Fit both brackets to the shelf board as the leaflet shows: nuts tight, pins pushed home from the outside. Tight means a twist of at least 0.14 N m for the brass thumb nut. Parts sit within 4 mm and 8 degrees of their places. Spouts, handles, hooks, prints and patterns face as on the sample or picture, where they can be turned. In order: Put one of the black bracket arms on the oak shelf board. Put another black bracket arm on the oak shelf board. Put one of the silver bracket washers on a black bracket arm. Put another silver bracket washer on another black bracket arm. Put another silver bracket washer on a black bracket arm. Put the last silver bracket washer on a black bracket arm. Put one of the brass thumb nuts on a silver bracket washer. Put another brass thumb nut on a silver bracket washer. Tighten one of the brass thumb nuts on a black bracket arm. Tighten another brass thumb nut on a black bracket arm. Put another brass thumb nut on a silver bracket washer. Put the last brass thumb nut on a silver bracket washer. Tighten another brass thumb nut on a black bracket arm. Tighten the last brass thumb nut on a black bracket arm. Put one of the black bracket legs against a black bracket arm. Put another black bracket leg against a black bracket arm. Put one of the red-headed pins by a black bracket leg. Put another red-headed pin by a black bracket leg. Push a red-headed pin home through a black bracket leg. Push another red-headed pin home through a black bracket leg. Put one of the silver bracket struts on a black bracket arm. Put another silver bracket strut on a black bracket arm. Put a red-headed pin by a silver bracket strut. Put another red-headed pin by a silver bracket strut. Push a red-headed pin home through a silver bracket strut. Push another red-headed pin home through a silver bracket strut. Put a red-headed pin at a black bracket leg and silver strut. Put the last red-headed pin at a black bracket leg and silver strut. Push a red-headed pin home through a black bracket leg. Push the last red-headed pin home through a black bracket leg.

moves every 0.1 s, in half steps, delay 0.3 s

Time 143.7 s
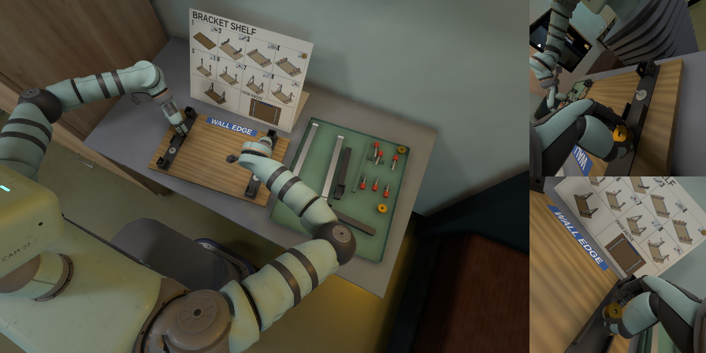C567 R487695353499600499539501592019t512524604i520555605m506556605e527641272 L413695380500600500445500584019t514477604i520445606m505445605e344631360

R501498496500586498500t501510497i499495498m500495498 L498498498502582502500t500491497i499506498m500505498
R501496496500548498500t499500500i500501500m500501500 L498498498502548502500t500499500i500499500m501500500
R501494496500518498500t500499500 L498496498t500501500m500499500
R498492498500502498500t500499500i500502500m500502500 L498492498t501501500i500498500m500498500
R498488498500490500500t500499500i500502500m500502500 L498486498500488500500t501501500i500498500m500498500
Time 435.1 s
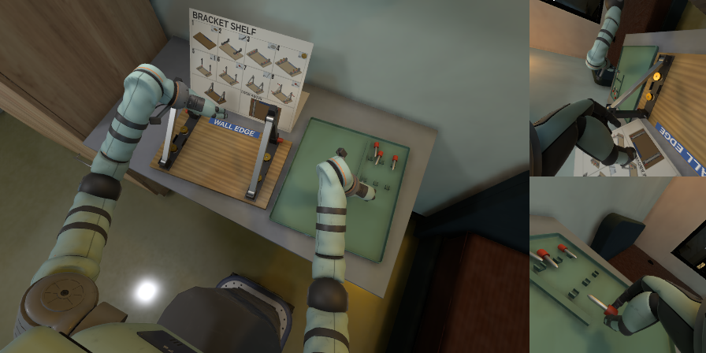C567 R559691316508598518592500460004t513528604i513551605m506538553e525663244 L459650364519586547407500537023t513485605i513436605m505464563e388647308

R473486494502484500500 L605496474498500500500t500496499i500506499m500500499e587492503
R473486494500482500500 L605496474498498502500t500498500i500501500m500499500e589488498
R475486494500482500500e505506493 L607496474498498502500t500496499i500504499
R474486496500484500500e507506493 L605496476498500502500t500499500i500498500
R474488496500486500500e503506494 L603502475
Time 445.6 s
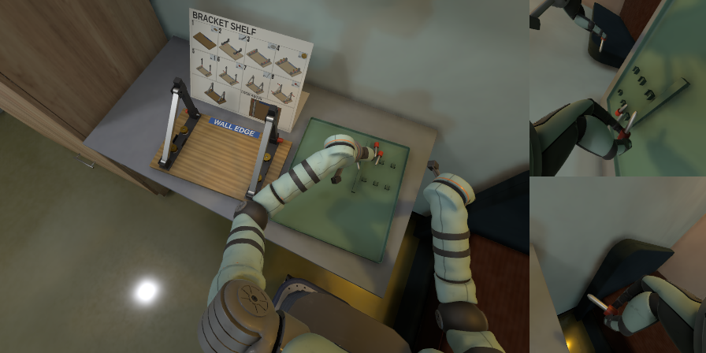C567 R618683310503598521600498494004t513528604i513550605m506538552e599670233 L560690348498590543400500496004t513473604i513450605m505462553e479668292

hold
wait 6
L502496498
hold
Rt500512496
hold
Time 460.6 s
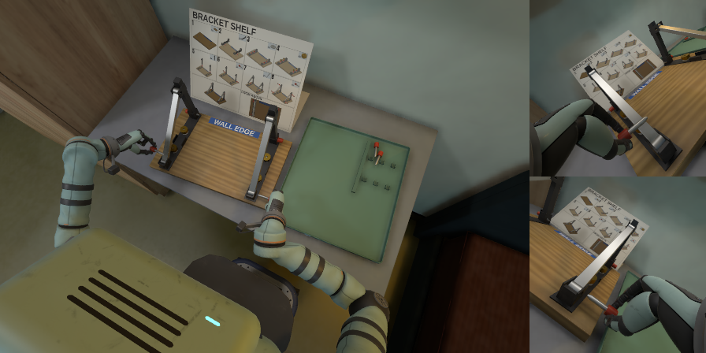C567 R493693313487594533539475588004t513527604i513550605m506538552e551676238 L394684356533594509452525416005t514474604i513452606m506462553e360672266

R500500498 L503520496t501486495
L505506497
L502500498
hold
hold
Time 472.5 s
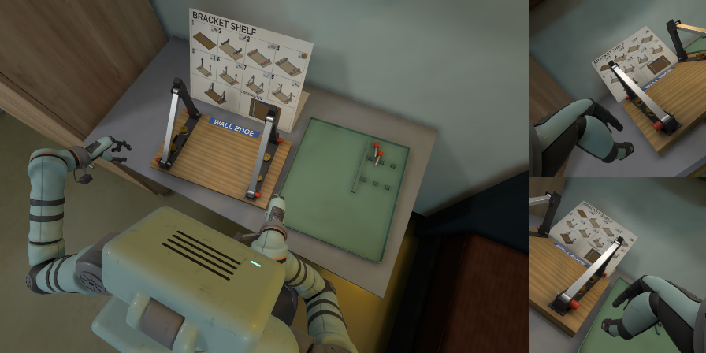C567 R494677304488593534539472588012t513521604i513557605m506536562e528702246 L379677348533594513463525411013t513478604i513443606m506463562e348674258

hold
R500498498
hold
hold
Re521490511
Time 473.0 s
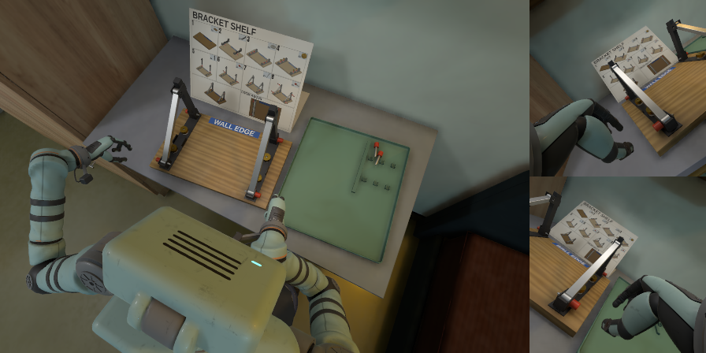C567 R494677304488593534539473588012t513521604i513557605m506536562e529702247 L379677348532594513462525411013t513478604i513443606m506463562e348674258

Re537482522
R502500498
hold
hold
hold
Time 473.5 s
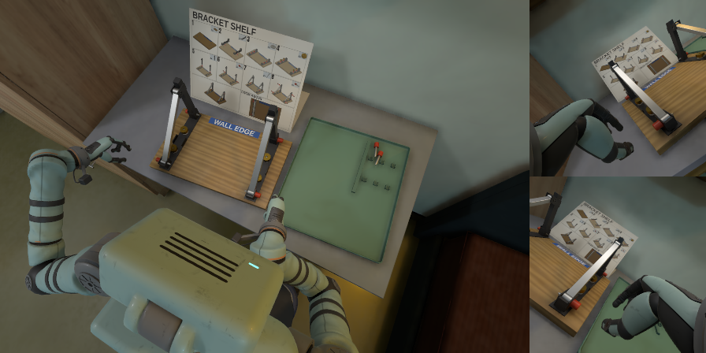C567 R493677303488593534539473588012t513521604i513557605m506536562e529702247 L379677348533594513463525411013t513478604i513443606m506463562e348674258

hold
hold
Re514492512
Re531484523
R504500501500500502500
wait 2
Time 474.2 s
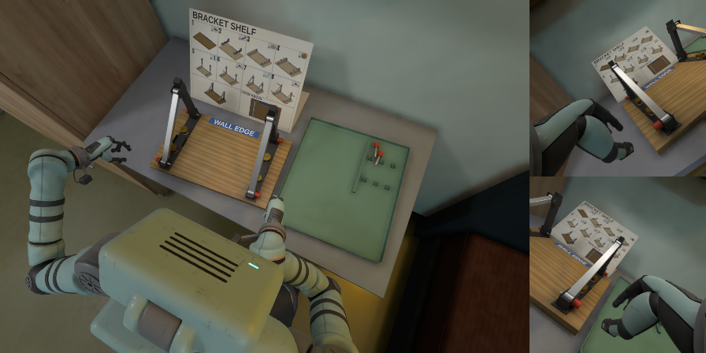C567 R493677303488593534539473588012t513521604i513557605m506536562e530702247 L379677348533594513463525411013t513478604i513443606m506463562e348674258

hold
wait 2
Re487504494
Re479508491
Re479506491
hold
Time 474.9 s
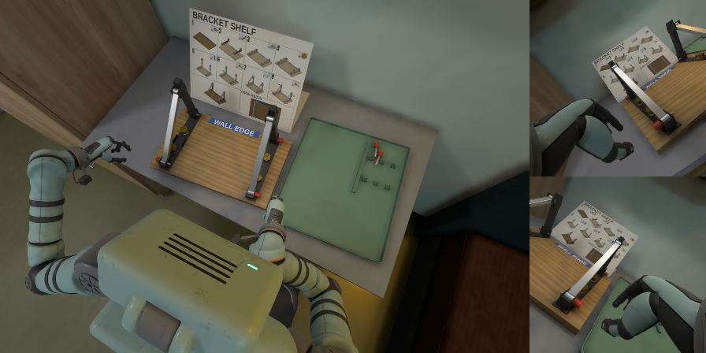C567 R493677303488593534539473588012t513521604i513557605m506536562e530702247 L379677348533594513463525411013t513478604i513443606m506463562e348674258

hold
hold
hold
hold
Re520492513
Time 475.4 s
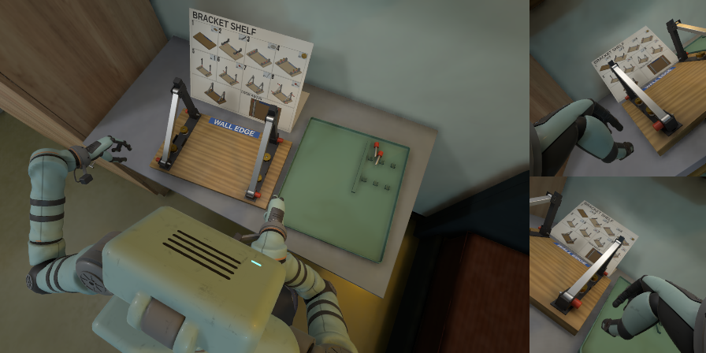C567 R493677303488593534539473588012t513521604i513557605m506536562e526703245 L379677348533594513463525411013t513478604i513443606m506463562e348674258

Re542482527
Re552474530
R500500498
hold
hold
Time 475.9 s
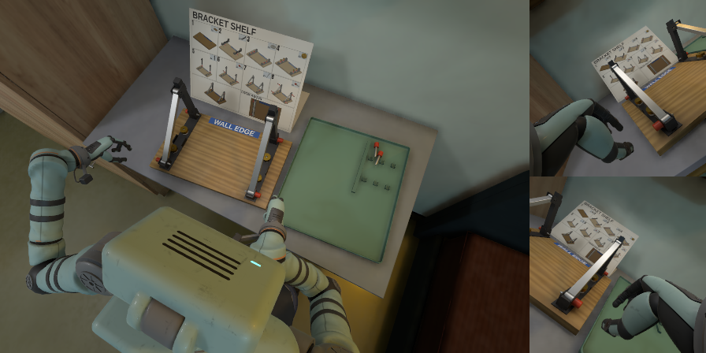C567 R493677303488593534539473588012t513521604i513557605m506536562e530702247 L379677348533594513463525411013t513478604i513443606m506463562e348674258

hold
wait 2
R508500501498500502500
R522508503497504504500
R543518507497510506500
R502498498500500500500
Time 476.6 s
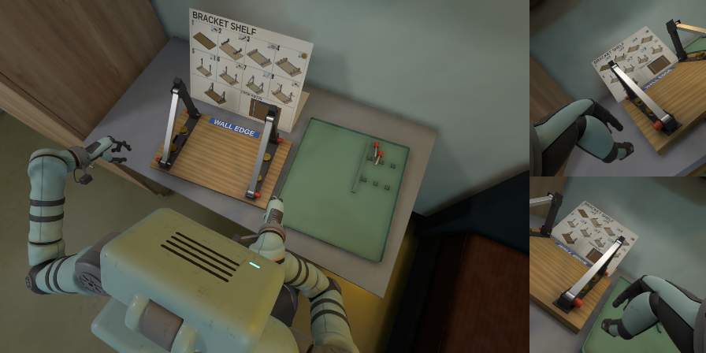C567 R493678303488593534539473588012t513521604i513557605m506536562e530702247 L379677348533594513463525411013t513478604i513443606m506463562e348674258

hold
hold
hold
hold
hold
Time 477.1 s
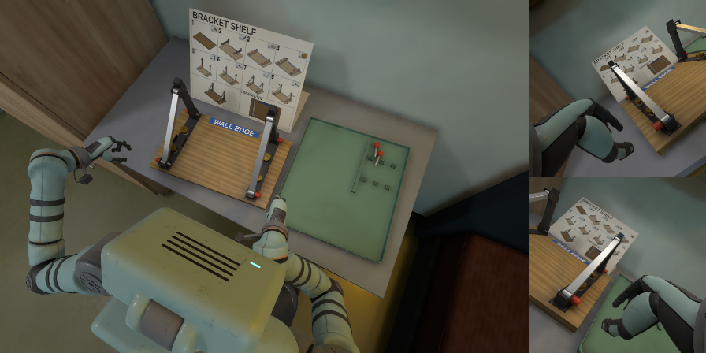C567 R495679303487594533541475588012t513521604i513557605m506536562e531702246 L379677348532594513462525411013t513478604i513443606m506463562e348674258

B494500500
B480500500
B465500500
B455500500
B452500500
B457500500
B469500500
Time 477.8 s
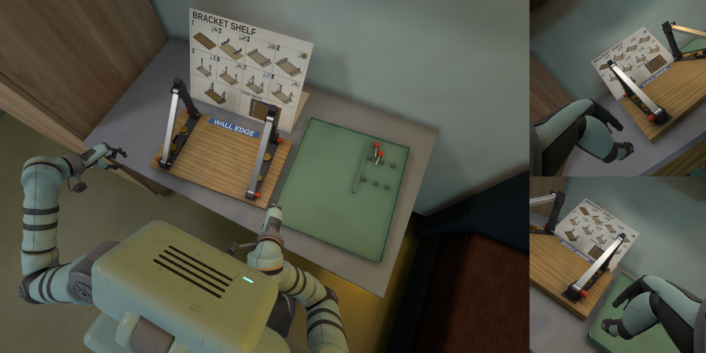C567 R490679295487594533541475588012t513521604i513557605m506536562e526703239 L375677339532594512462525411013t513478604i513443606m506463562e344674250

B486500500
hold
hold
hold
hold
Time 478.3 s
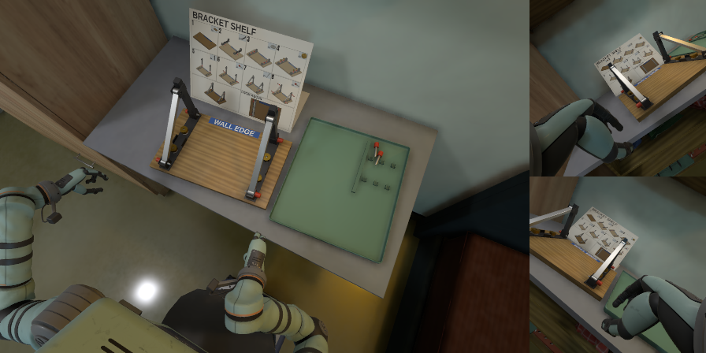C567 R482678278487593533541474588012t513521604i513557605m506536562e519702222 L366676323533594513463526411013t513478604i513443606m506463562e335674234

hold
hold
hold
hold
hold
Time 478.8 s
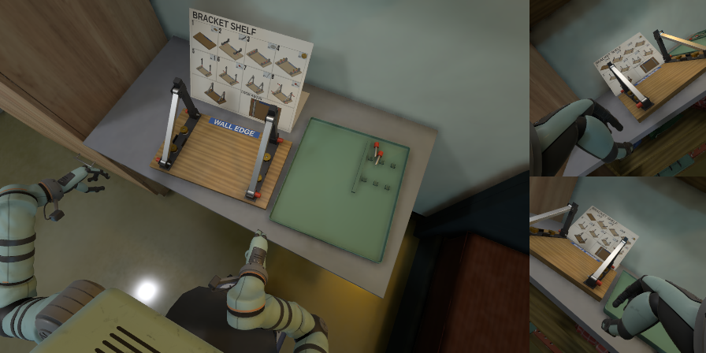C567 R482679279487593533541475588012t513521604i513557605m506536562e518702222 L367677324533594513463525411013t513478604i513443606m506463562e336674234

hold
R502500498500498498500
R507508507497496493500e531488511
R515520519492492487500e557476523
R532530529487488482500e586458531
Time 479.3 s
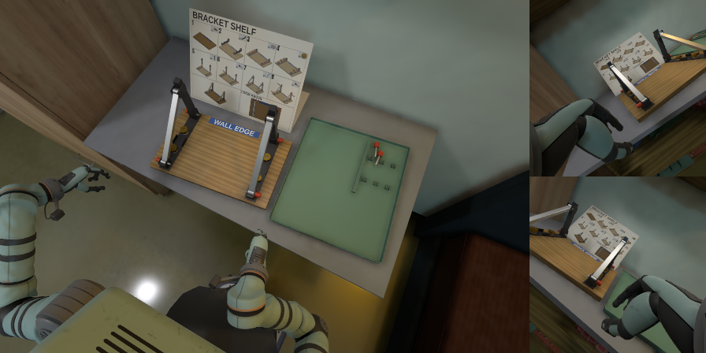C567 R482679280487594533540475588012t513521604i513557605m506536562e518702222 L367677324532594513463525411013t513478604i513443606m506463562e336674234

R557534537481490479500e610434537
R587526542475498476500e626406538
R619508545473508478500e631380530
R645482543474520484500e627356518
R661448535479532491500e615342502
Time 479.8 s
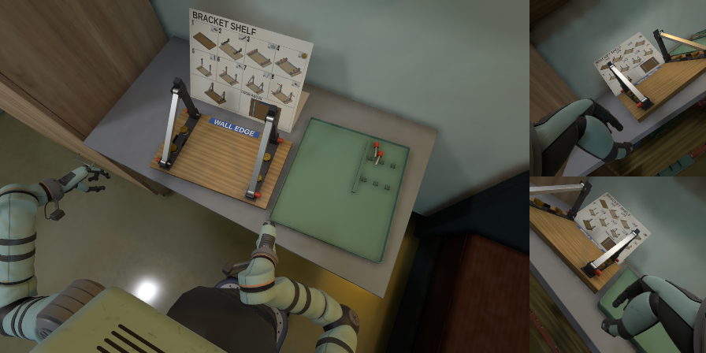C567 R492687287501598520530480593012t513521604i513557605m506536562e537693229 L367677325532594513463525411013t513478604i513443606m506463562e335674234

R662416523484542498500e596338482
R648396509491544507500e574348465
R626388495500542512500e554366454
R599394487504538515500e536394453
R569412484506528513500e520424461
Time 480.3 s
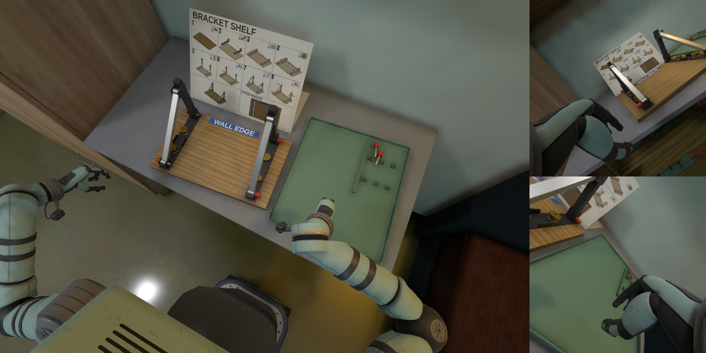C567 R533675297512599498553495585012t513521604i513557605m506536562e569654231 L367677325532594513463525411013t513478604i513443606m506463562e336674234

R540442488505518509500e510454475
R517474493e503480490
hold
R500498498
hold
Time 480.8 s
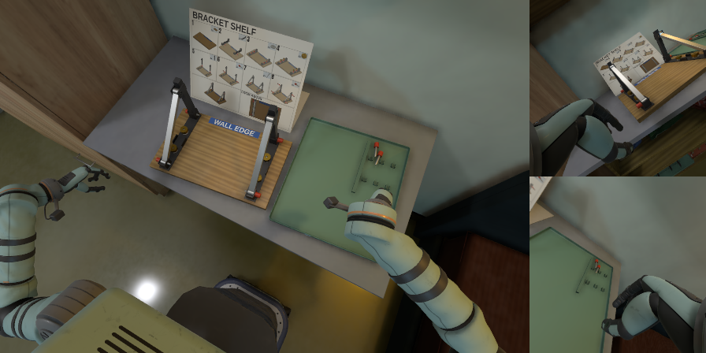C567 R553653294500600500574500568012t513521604i513557605m506536562e579628220 L367677324532594513463525411013t513478604i513443606m506463562e336674234

Rt500501500
R499504504502490498500
R498514516505476497500
R497518522507468495500
R499518522507466495500
R497518522507464495500
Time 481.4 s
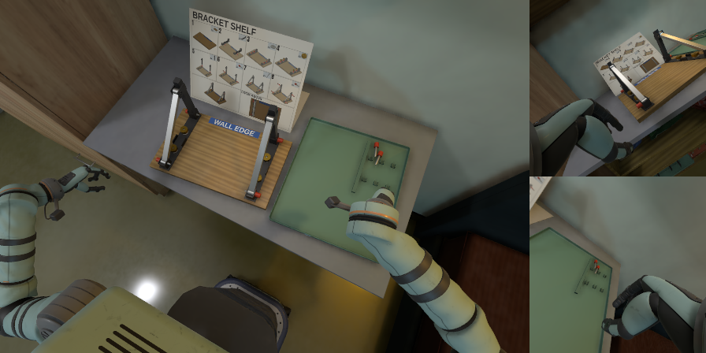C567 R553654295501600500572500570012t513522604i513557605m506536562e579628220 L367677324532594513462525411013t513478604i513443606m506463562e335674234

R497518522507464493500
R497518522507464493500
R497518522507466495500
R497518522505466495500
R496518524505464493500
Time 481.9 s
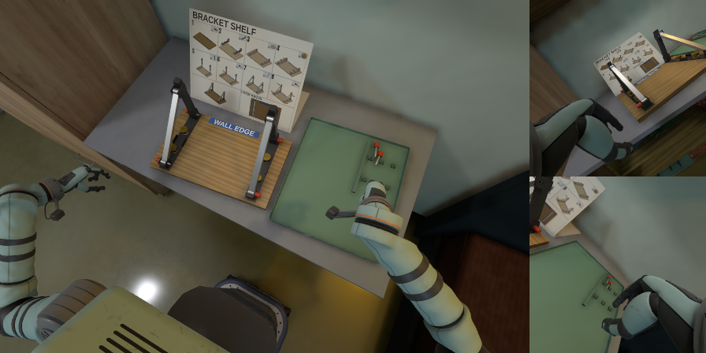C567 R552659302505600506545492589012t513522604i513557605m506536562e579641219 L367677324532594513462525411013t513478604i513443606m506463562e336674234

R498518524507464493500
R499518522505466493500
R497518522505466493500e489532504
R497518522505466493500
R497520522505466493500
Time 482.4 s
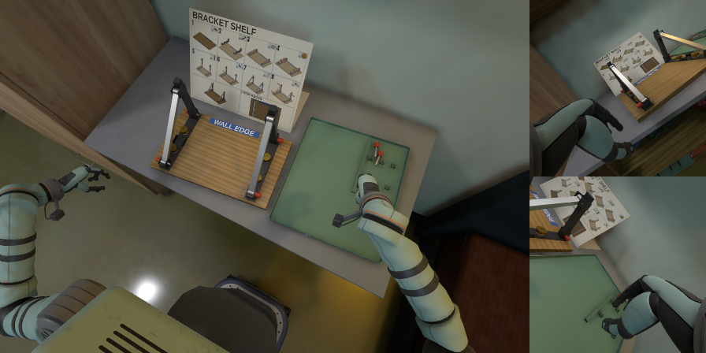C567 R551665309507599513513486598012t513522604i513557605m506536562e578650218 L367677324532594513463525411013t513478604i513443606m506463562e336674234

R497518522505464493500
R497518522505464491500
R497518522504466488500
R499518522504466488500
R497518522503466490500
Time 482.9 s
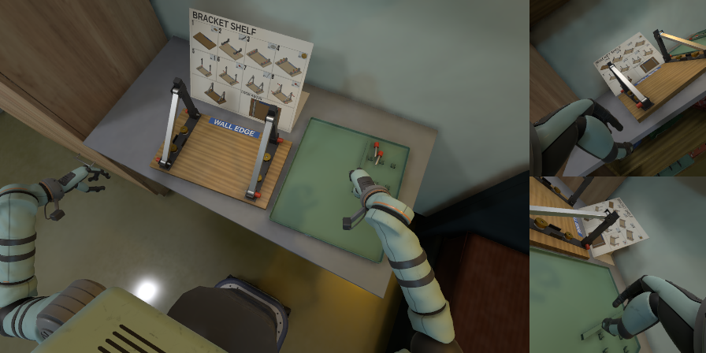C567 R550671316508598520480482596012t513522604i513557605m506536562e575656220 L367677324532594513463525411013t513478604i513443606m506463562e336674234

R497518522503466490500
R496518524504466488500
R499518522506466489500
R497518522504466488500
R497518522504466486500
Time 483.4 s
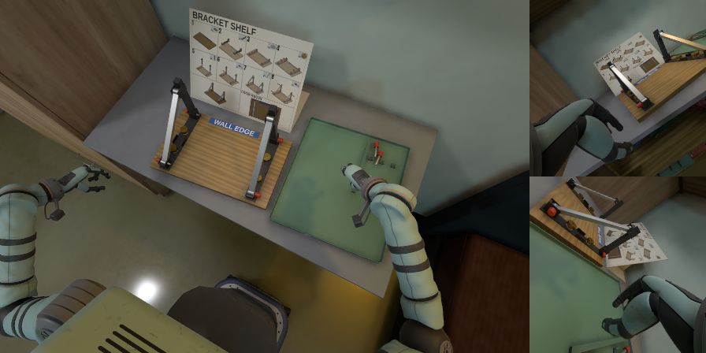C567 R549677323510596526448483584012t513522604i513557605m506536562e571659225 L367677324532594513463525411013t513478604i513443606m506463562e336674234

R497516522504468486500
R499516522504468486500
R499518522504466486500
R499518522504466486500
R499518522504468486500
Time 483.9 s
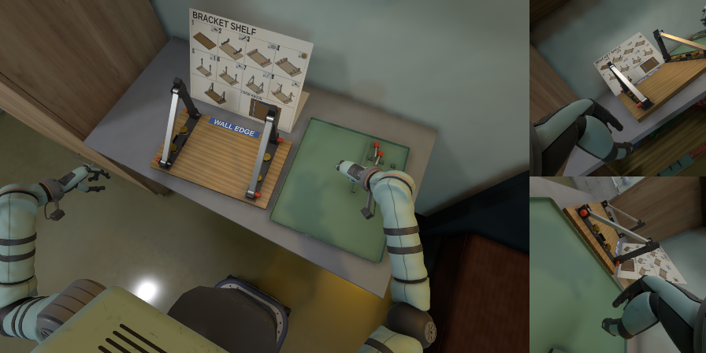C567 R548682330511594533423487562012t513522604i513557605m506536562e566660233 L367677324532594513463525411013t513478604i513443606m506463562e336674234

R497516520504470486500
R497512518504474488500
R498506510503482492500
R499502504501490494500
hold
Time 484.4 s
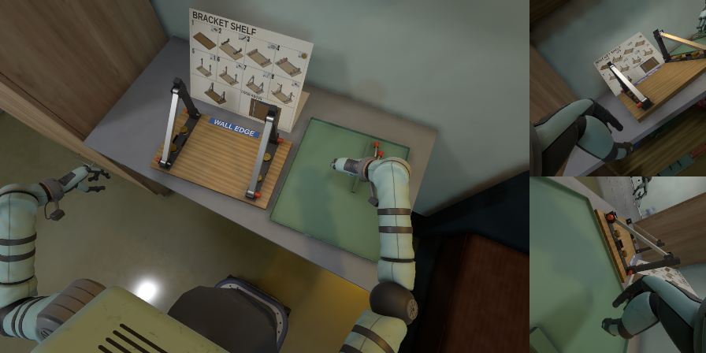C567 R548688338511591540406496535012t513522604i513557605m506536562e558658243 L367677325532594513463525411013t513478604i513443606m506463562e336674234

hold
hold
hold
B501499500
B509495500
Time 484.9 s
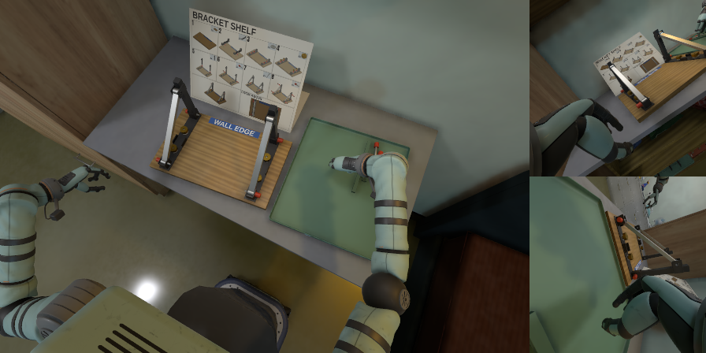C567 R548690340511590542403500526012t513522604i513557605m506536562e555656247 L367677324532594513463525411013t513478604i513443606m506463562e336674234

B522487500
B534480500
B543474500
R508506503500500502500 B548472500
R502498498 B548471501
B543474501
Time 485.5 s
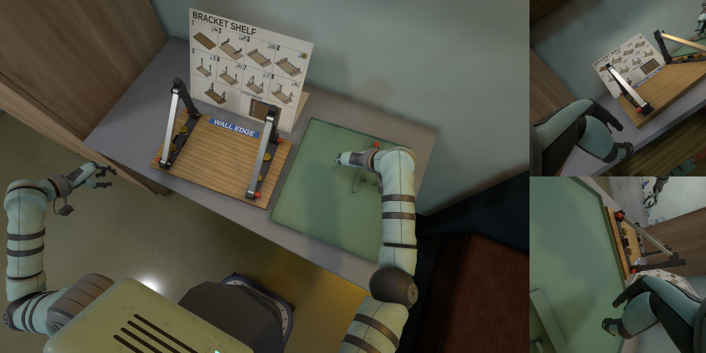C567 R555689344512590542403500526012t513522604i513557605m506536562e563656252 L374677329533594513463526411013t513478604i513443606m506463562e344674239

R493490493 B536479500
B525485499
B512493500
hold
hold
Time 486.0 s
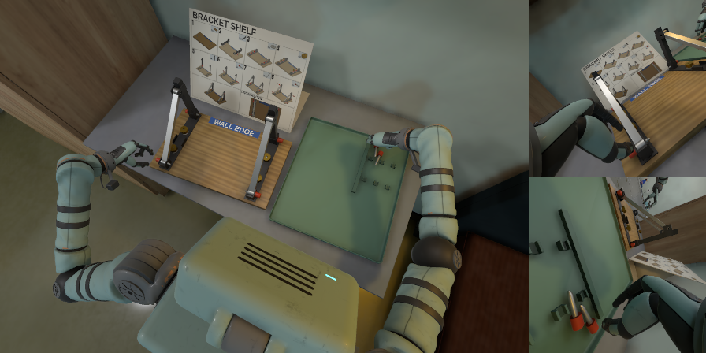C567 R580690360511590542403499526012t513522604i513557605m506536562e587656266 L400677345532594513463525411013t513478604i513443606m506463562e368674253

hold
hold
hold
hold
hold
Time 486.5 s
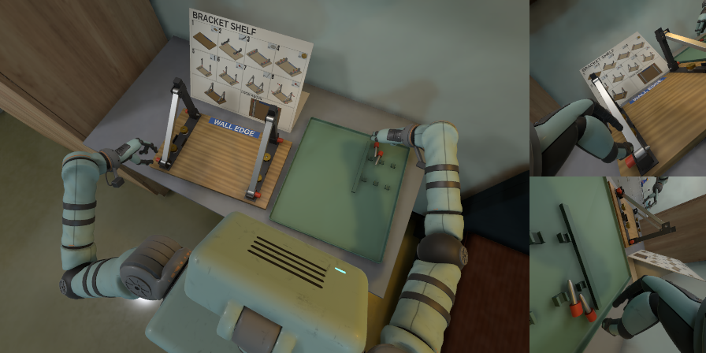C567 R582689361511590542403500526012t513522604i513557605m506536562e590656268 L401677345533594513463525411013t513478604i513443606m506463562e371674255

hold
hold
R502518498500496500500t500501500i500499500
R504536501500494500500t500504499i500495499
R502536500t500501500i500499500
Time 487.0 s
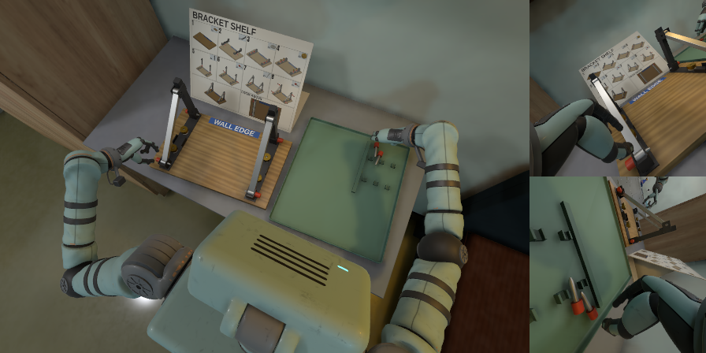C567 R582690362511590542403500526012t513522604i513557605m506536562e590656269 L402677346532594513463525411013t513478604i513443606m506463562e371674255

R500526498t500506499i500494499
R499514496t500500501i500500501
Rt500501500i500498500
Rt501509497i502490497m500500499
R503496496t500502499i500497499m499501501
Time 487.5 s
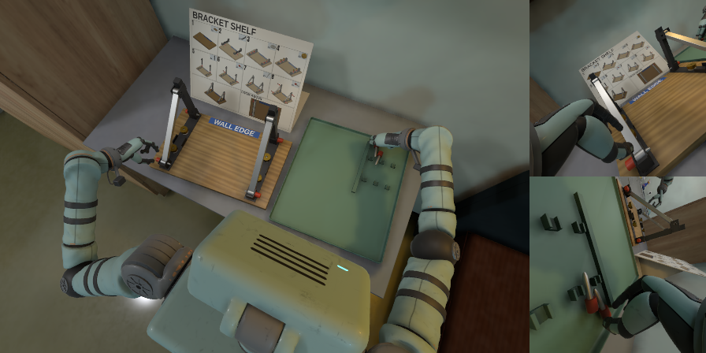C567 R583698362510590542403500523008t513525604i513554605m506536562e587658270 L402677346532594513463525411013t513478604i513443606m506463562e371674255

R505496497t500509498i501491498m500500499
R509496495t500504499i500496499m500500498
R513496494t500503500i500497499
R515498492
Rt500501500i500499500m500500501
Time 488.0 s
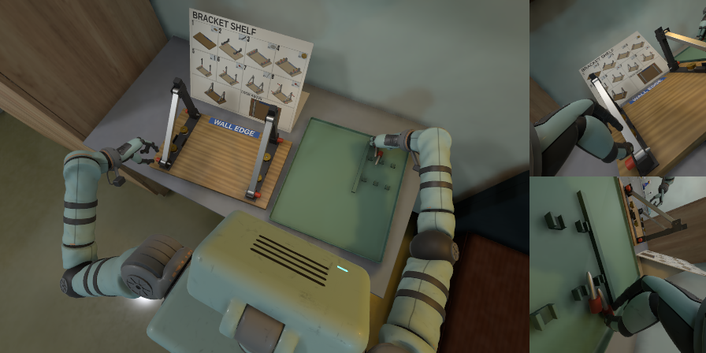C567 R583698362510590542403500523002t513529603i513550604m505537562e587658270 L402677346532594513463525411013t513478604i513443606m506463562e371674255

R505498497t500499500i500501501
Rt500498500i500502500
Rt500497500i500502500
Rt500497500i500503500
Rt500496500i500505500
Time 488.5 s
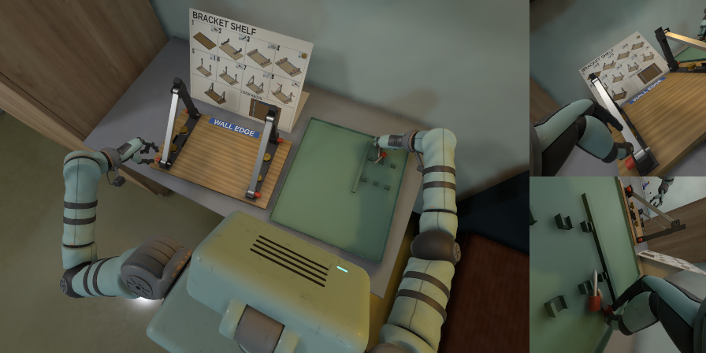C567 R586698361510590542403500523001t513530604i513549605m506536561e587657270 L402677346532594513463525411013t513478604i513443606m506463562e371674255

R499496496
Rt500496500i499504500m500500501
Rt500496501i499503501
Ri499503501
R501488496t500497501
